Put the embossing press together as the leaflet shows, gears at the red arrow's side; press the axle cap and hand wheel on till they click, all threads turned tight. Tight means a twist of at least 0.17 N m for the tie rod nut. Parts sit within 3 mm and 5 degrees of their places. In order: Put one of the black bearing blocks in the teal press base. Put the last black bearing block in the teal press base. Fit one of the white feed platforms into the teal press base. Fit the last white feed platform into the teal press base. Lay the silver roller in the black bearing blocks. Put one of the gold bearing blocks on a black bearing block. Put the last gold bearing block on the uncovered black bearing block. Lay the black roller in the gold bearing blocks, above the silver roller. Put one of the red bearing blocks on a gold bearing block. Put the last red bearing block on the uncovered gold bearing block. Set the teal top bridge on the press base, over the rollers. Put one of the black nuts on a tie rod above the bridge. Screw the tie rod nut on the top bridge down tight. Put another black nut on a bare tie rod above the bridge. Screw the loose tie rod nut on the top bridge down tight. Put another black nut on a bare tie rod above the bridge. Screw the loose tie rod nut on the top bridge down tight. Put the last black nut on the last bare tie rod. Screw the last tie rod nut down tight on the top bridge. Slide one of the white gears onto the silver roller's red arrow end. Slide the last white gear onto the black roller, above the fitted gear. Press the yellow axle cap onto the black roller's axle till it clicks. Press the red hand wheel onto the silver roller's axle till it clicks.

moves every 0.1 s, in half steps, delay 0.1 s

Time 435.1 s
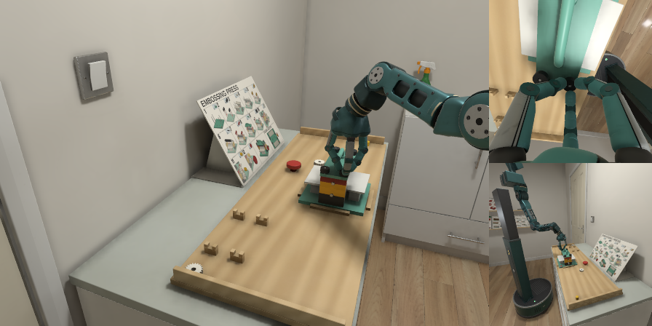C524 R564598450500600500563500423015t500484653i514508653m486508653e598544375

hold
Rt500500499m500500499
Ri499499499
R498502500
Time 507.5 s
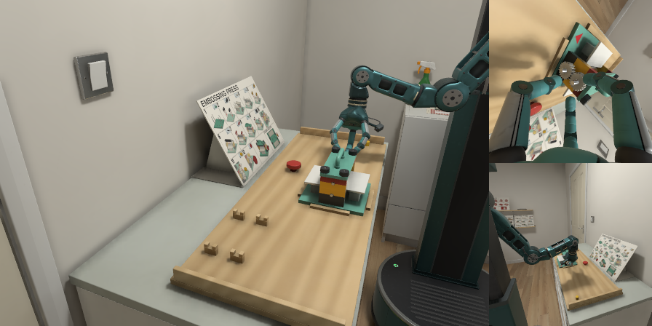C524 R580605502468569435472428436038t500475653i526515652m476514653e655567511

R516490538530498501500i496498500
R522502542536496501500t500503499i497498499m504498498
R530506545538496498500t500501500i498499500m500500499
R534508547537496496500t500499500
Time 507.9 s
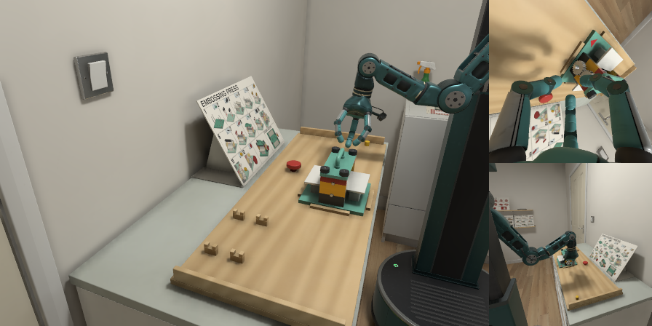C524 R584603512468583454474446420031t500477652i522512652m480511652e659569509

R540510548535494491500t500499501m498501501
R544508546535494489500t500499500
R546508547535496489500
R546510547537494490500
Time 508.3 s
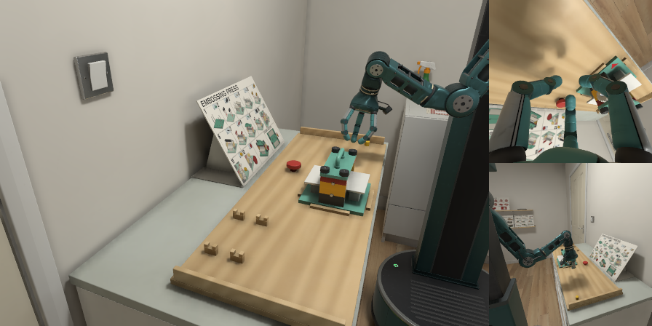C524 R593605523475594477475471408032t500476653i521512652m479512653e664571507

R542510546537492490500
R538510546535492491500
R536510548535492491500
R534510545537490492500
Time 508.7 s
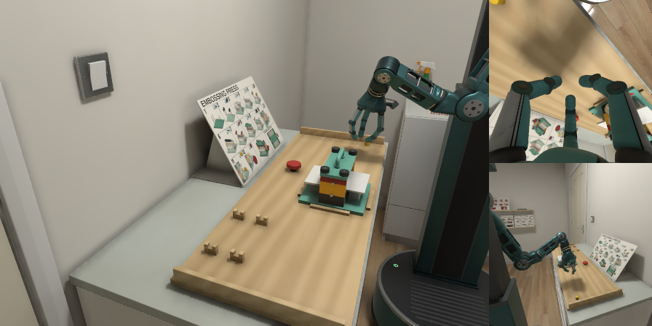C524 R603608534483598502479498402032t500476652i521512652m479512653e671574504

R532512543537490492500
R532512541535490491500
R530512539535488491500
R529510537535488491500
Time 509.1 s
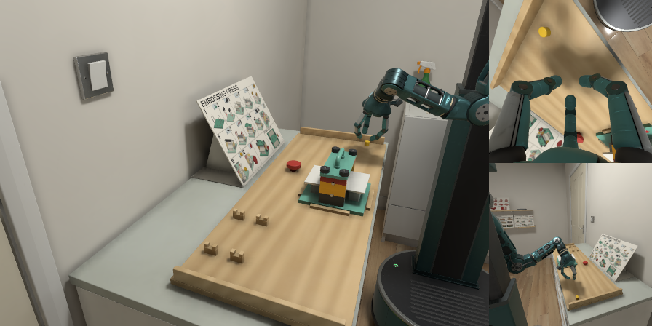C524 R610610545488595527488526404032t500476652i521512652m479512653e679576502

R529510535535488491500
R527512533533490491500
R525512529533490489500
R522512526533488489500
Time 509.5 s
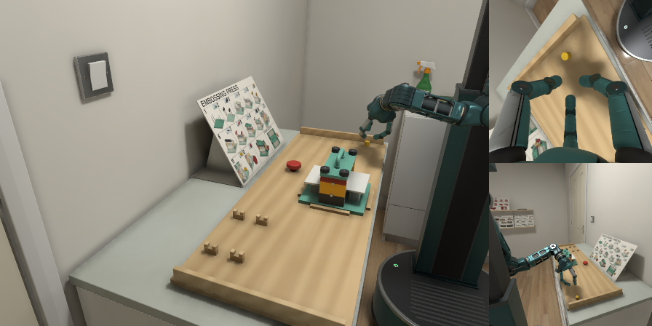C524 R616612553491586550499550414032t500476652i521512652m479512653e687578501

R518510520529490491500
R515508513523492492500
R509504509512496497500
hold
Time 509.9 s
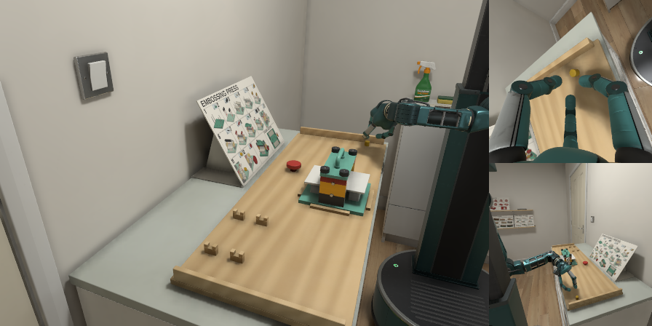C524 R619614557493576565508565425032t500476652i521512652m479512653e691578500

R500500500
R500500500500500500500
R500502502
R499512510
R498524522
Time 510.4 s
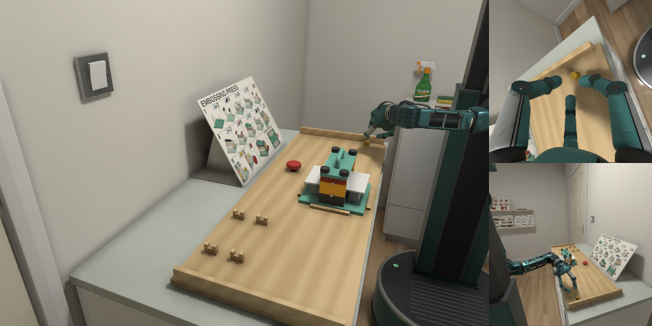C524 R620614558492575566508566426032t500476652i521512652m479512653e691578500

R495536532502500500500
R495540536
R497532530
R498520518
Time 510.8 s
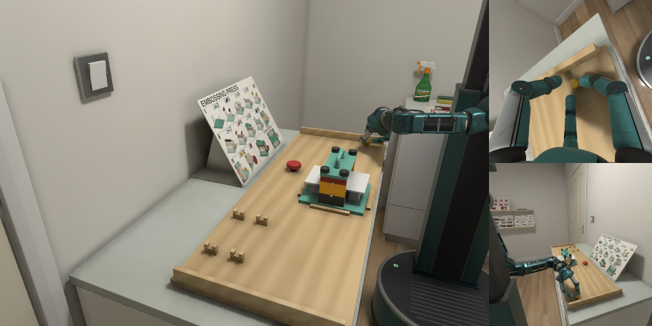C524 R619621564492574567508567426032t500476652i521512652m479512653e689578501

R501510508
hold
hold
hold
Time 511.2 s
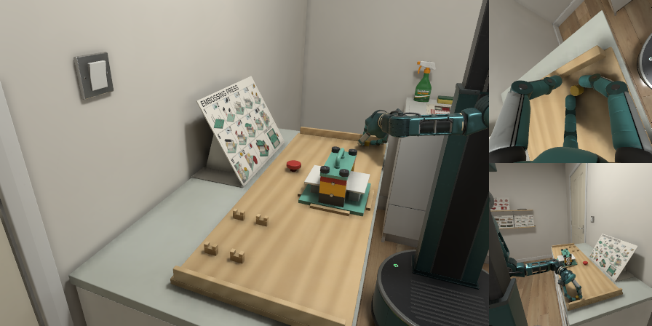C524 R619624567492574567508567426032t500476652i521512652m479512653e687578501

Ri491495500m509495500
Ri492495501m508495501
Ri492495501m508495501
R500500500i491495499m509495499
Ri490494498m510494498
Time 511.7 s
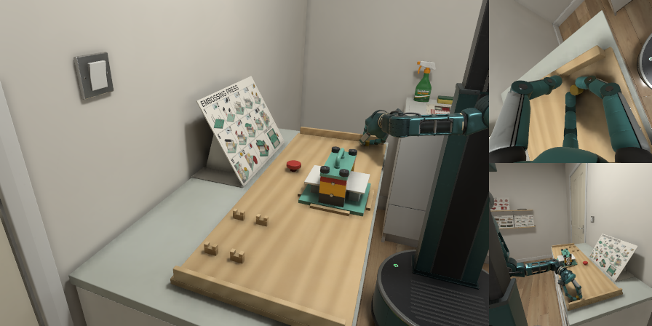C524 R619624567492574567508567426024t500476652i515509654m484509655e687578501

Ri489494497m512493496
Ri489494496m512493496
hold
hold
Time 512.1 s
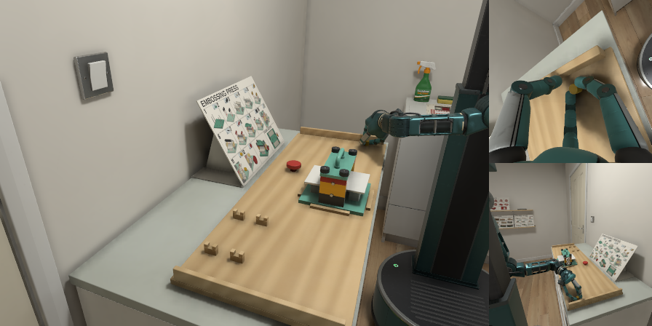C524 R619624567492574567508567426022t500476652i515508656m485509656e687578501

R500482500
R498464498498500500500
R493456489492502501500
R488458479485502505500
